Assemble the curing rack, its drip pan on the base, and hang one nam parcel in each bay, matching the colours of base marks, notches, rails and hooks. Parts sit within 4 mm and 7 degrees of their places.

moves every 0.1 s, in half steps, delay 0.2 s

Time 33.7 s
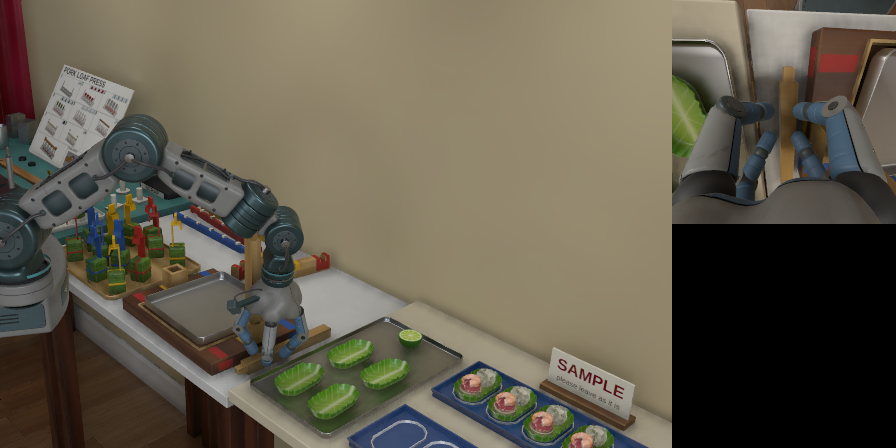C522 R474709596491599511504490599037t500471658i530500658m500528657r472500657e419606584

Rm500501501
hold
Ri497500499m500501502
R503504495
R502484497
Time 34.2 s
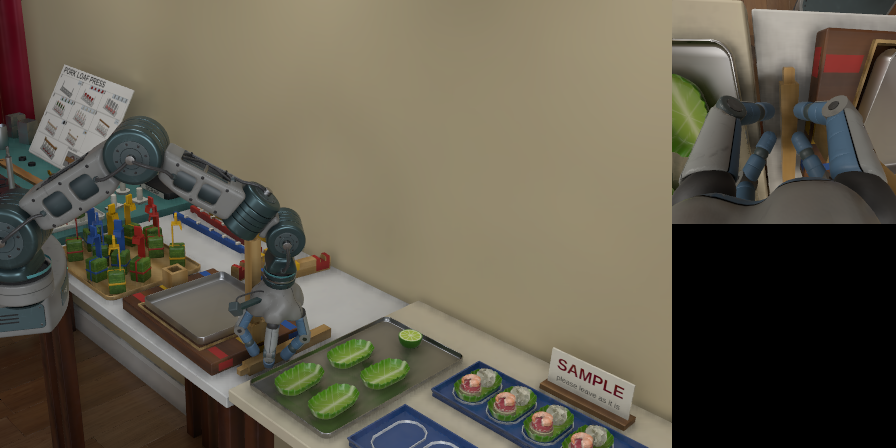C522 R474709595490599511504489599038t500471658i530500658m500528657r472500657e420607584

R504456498i497500499
R502412501498500496500i499500500
R499380502496500492500m500499499e450448503
R497366501495500489500i501500500e440444504
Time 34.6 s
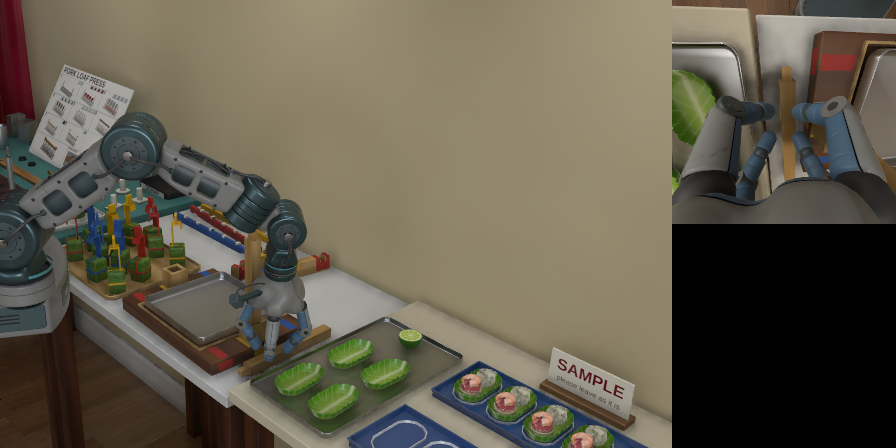C522 R475699595492599510504490599039t500471658i528500657m500529659r472500657e416602584

R499362502494500487500e442450505
R499362502494500487500
R499364502494500487500
R501364506493500488500
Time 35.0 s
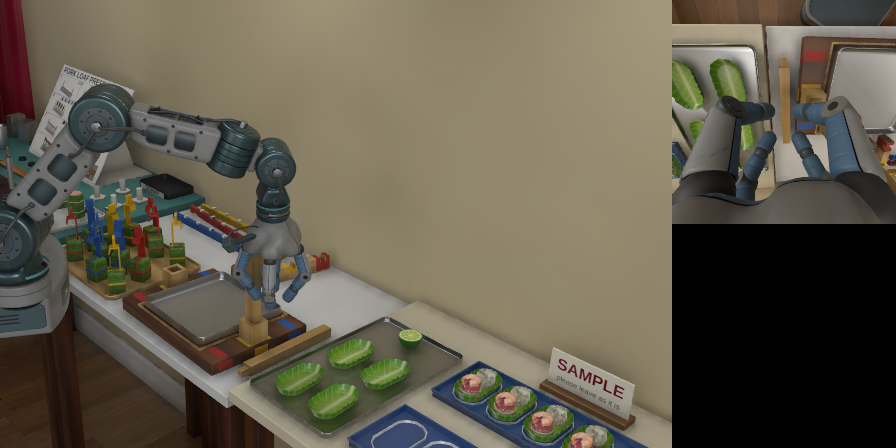C522 R475670595502600506504493600038t500471658i528500657m500528658r472500657e403591584

R508366510493500488500
R517380521493498488500
R527396532496498488500
R540434548498500489500
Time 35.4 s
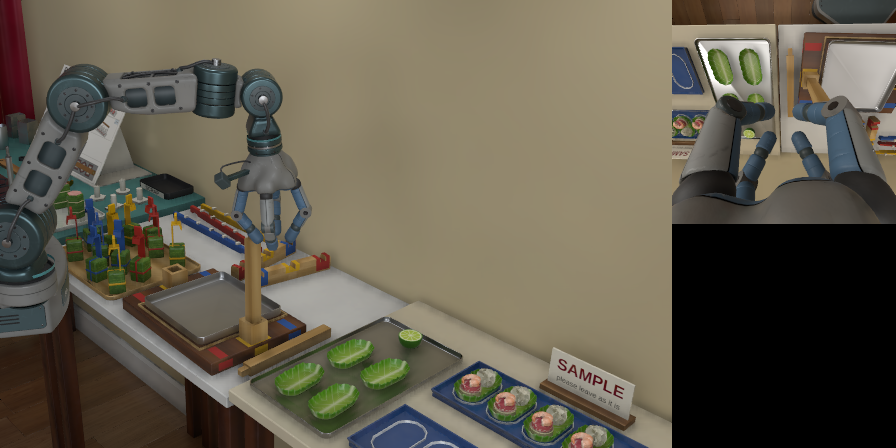C522 R476642597512599502503497600038t500471658i528500657m500528658r472500657e398585588

R553480558498500492500
R553540558496500495500
R541594546493500496500
R526624526493500500500
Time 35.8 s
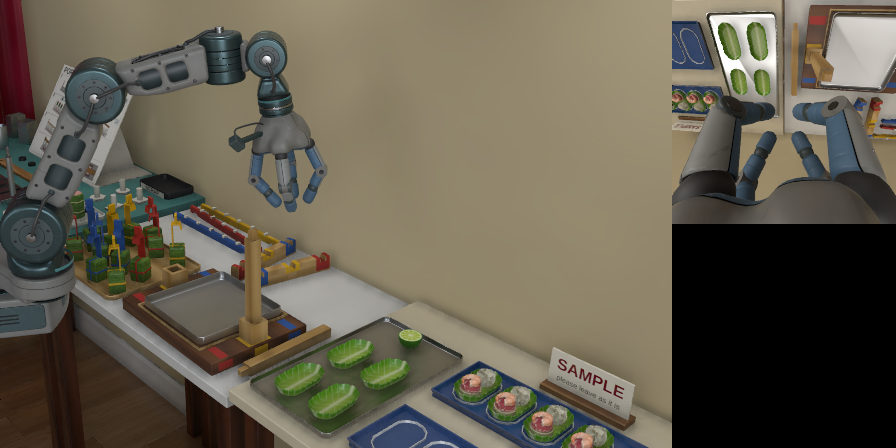C522 R486637609518598501502498600038t500471658i528500657m500528658r472500657e404585597

R513636516492500504500
R508640510492500509500
R502640504492500509500e539536509
R500640500493500507500e542542509
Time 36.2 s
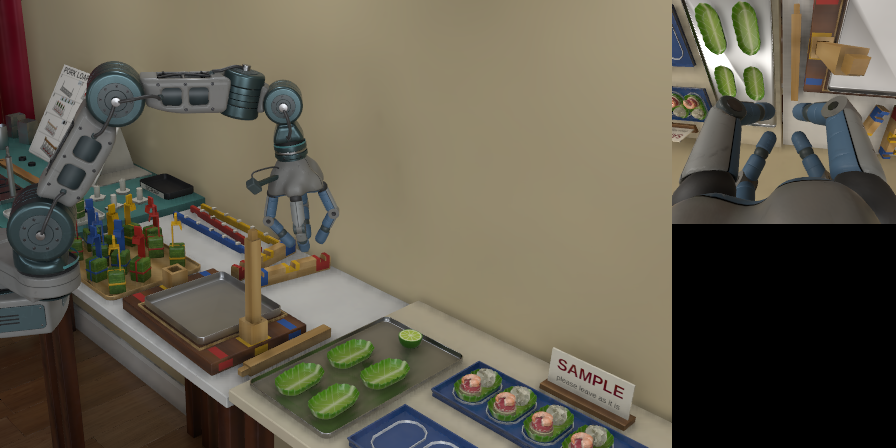C522 R489664613514599495502504600038t500471658i528500657m500528658r472500657e410589601

R499638497493500507500e543542514
R500614500495500504500e536538511
R499582502e523528505
R497544498e512516500
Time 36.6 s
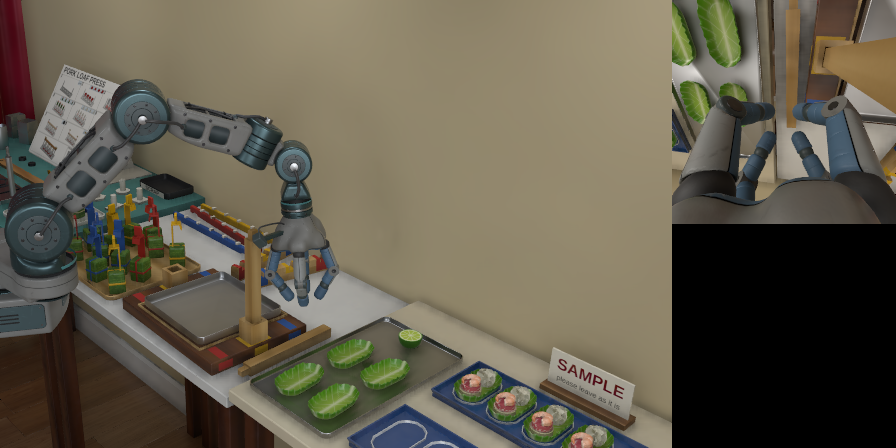C522 R489692613509599490502510600038t500471658i528500657m500528658r472500657e419598604

hold
hold
R500500500
hold
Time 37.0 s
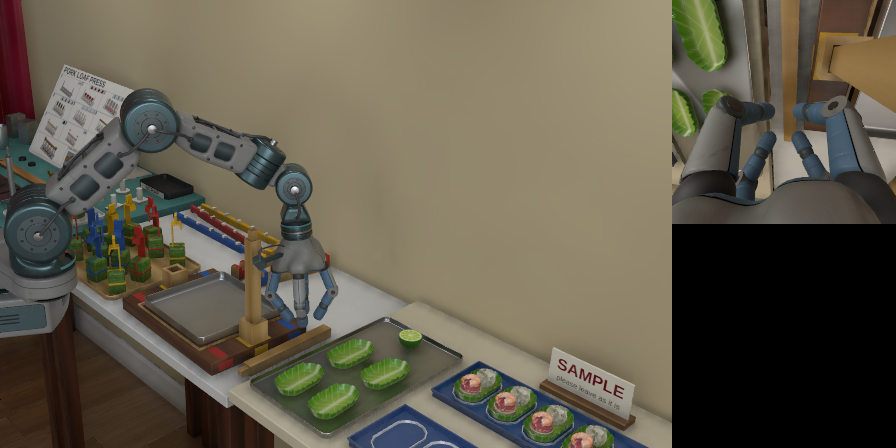C522 R489697613510599490502510600038t500471658i528500657m500528658r472500657e420600604

R500516500
R500536500500498500500
R500550500
R499550502
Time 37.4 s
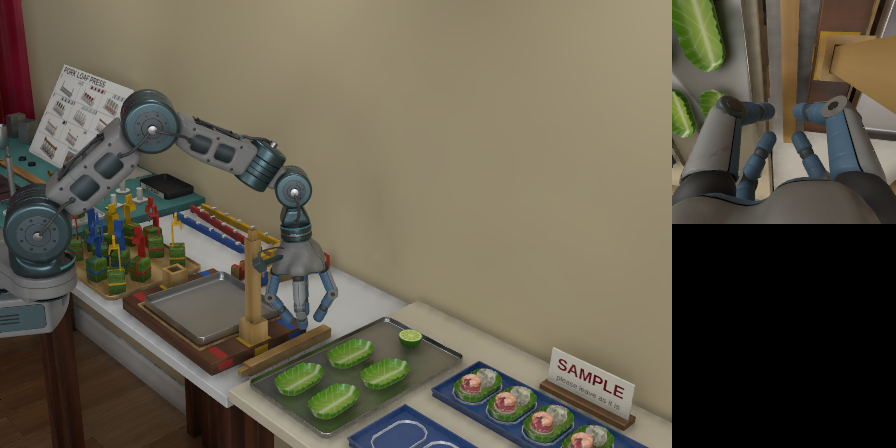C522 R489701612510599490502510600038t500471658i528500657m500528658r472500657e422601605

R500534500
R502514497
R508504491500498500500
R514502485
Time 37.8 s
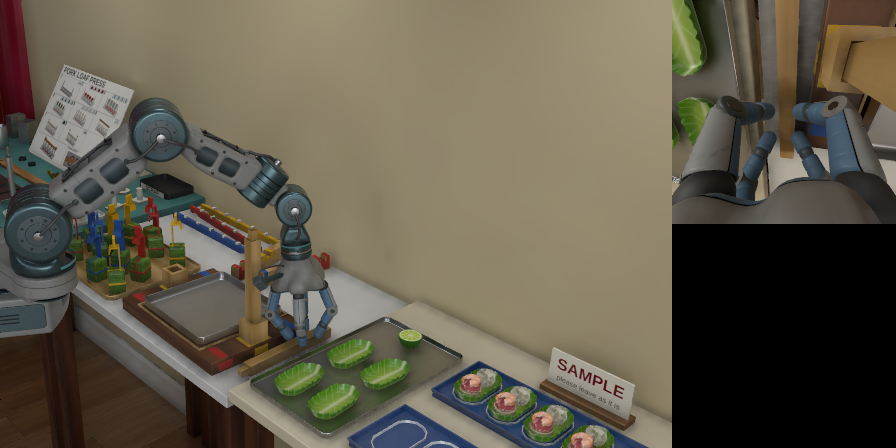C522 R489708612510599490501509600037t500471658i528500657m500528657r472500657e424604605

R513500484m500501500
hold
hold
hold
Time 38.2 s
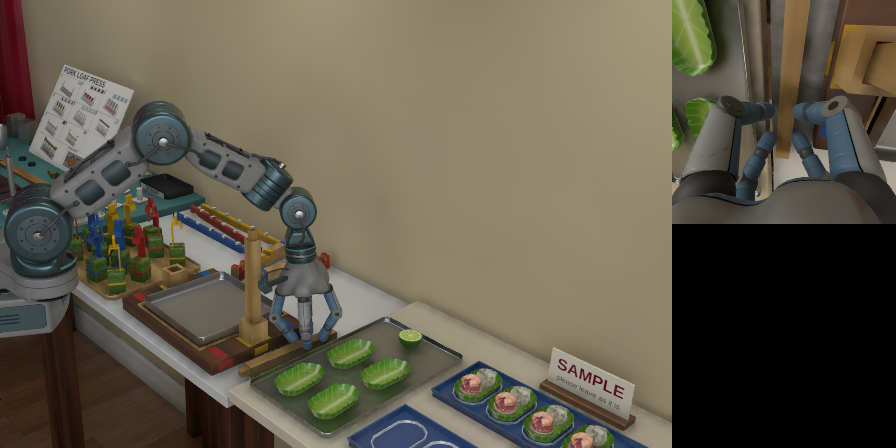C522 R491708610510599490501509600038t500471658i528500657m500528657r472500657e425605604

R502482501
R506464509498502499500
R531456537495504497500
R557462566490508493500t500505500i496500500m500495500r505500500
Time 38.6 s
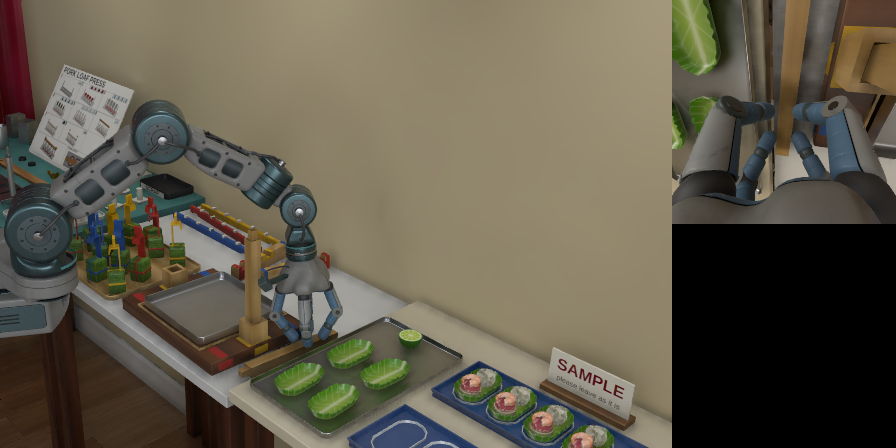C522 R492704611510599490501510600038t500471658i528500657m500529657r472500657e425604605

R572472583488510490500
R569482581488510490500t500505500i496500500r505500500
R546504554491508492500t500502500m500499500r501500500
R521524526t500504498i495500498m500495498r505500498
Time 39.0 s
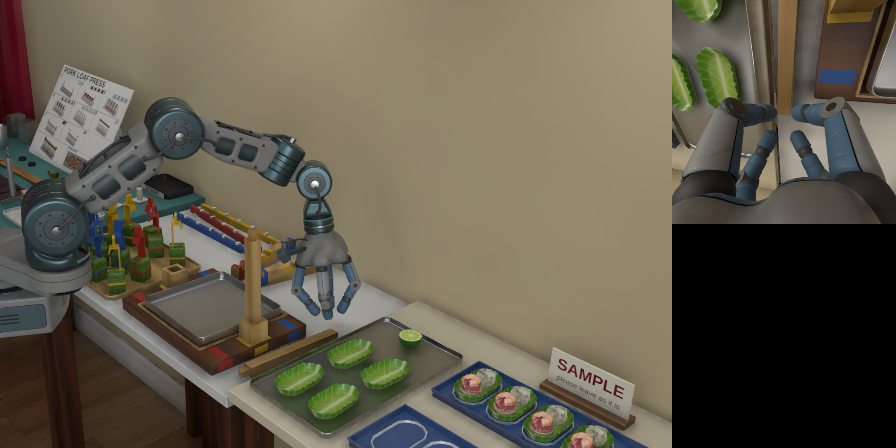C522 R505698626515597482508516598030t500475658i525500657m500524657r476500657e431608620

R507522504t500502500i498500500m500498500r502500500
Rt500503499i497500499m500496499r504500499
Rt500504498i494500497m500493497r507500497
Rt500499501i502500501m500501501r499500501
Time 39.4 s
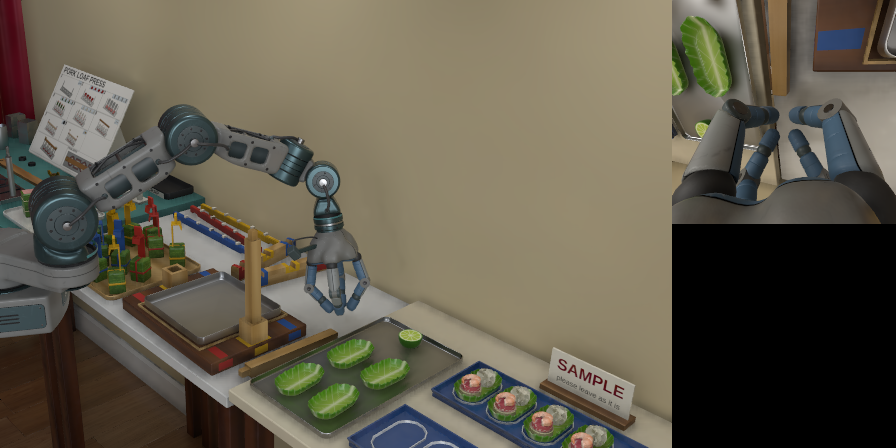C522 R508702629517597480510518598024t500478657i522500656m500522657r479500657e434612624

R498498496t500501499i498500499m500498499r502500499
R487490487504500505500t500501502i495500502m500500502r501500502e490494479
R473478472511500509500t500503500i498500501m500498501e484484456
R447468446521500516500t500502501
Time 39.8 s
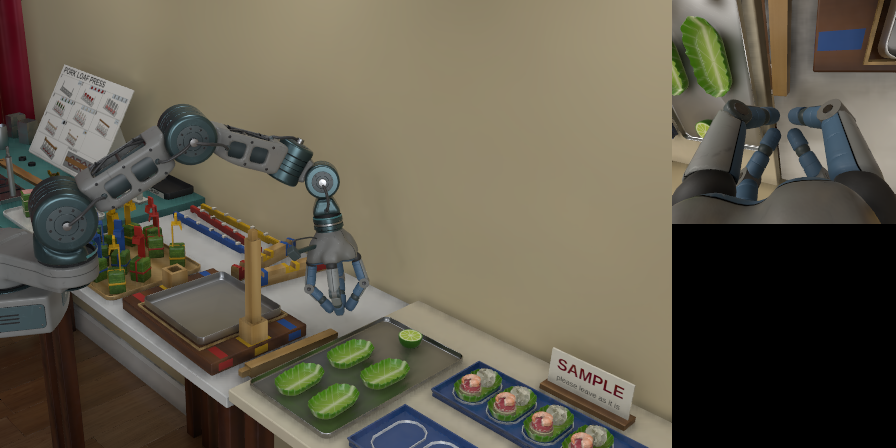C522 R507701629516597481510517598020t500480656i520500656m500519656r481500656e433611622

R425464425529500521500t500504501i497500501m500497501r503500501
R412466411533500526500t500499500i499500500m500499500r501500500
R407474408535500527500t500503499i494500498m500494498r506500498
R404486406535500527500t500502500i498500500m500497500r502500500
